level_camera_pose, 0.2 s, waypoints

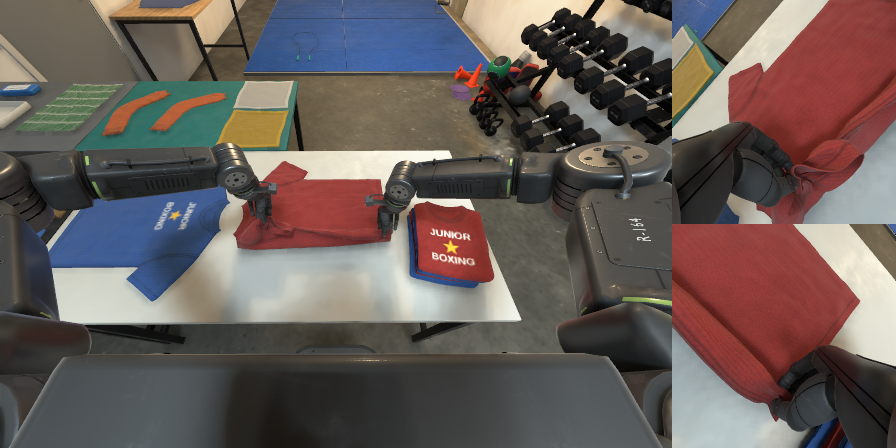R 142 571 340, 3 83 -55, -4 55 83, 1, tips 13 35 102, 18 49 105, 3 50 105, -11 46 103, -23 47 91. L -195 510 349, -3 90 -43, -6 -43 -90, 0, tips 13 -35 103, 18 -47 105, 4 -48 104, -11 -44 102, -23 -45 92. Base. Head 0 57. Camera 623, 0 84 55, 100 0 0
R535643335503583445496555583001t500500500i500500500m500500500r500500500l500500500 L451628337497590457494457410000t500500500i500500500m500500500r500500500l500500500 B500500500 E500500

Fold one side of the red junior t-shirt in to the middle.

R535643337502579439497561579000t500505498i500496498m500499500r500501500 L451631342497589455495455411000t501493498i500506498m500500499l499499500 B500501500 E498500
